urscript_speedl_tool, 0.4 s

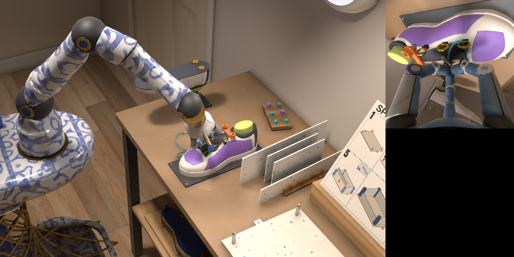R 63 1212 1395, 22 86 46, -97 16 18, 1, tips 0 -9 133, 10 5 133, -4 3 132. Base. Camera 1313, 1 65 76, 100 -2 0

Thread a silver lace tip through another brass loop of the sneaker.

speedl(in_tool([0.002, -0.001, 0.005, 0.01, 0.00, 0.02]), a=5)
rq_move(255)
set_thumb([0.000, -0.010, 0.007])
set_index([0.012, 0.007, 0.009])
set_middle([-0.009, 0.006, 0.009])
set_base([0.000, 0.000, 0.000])
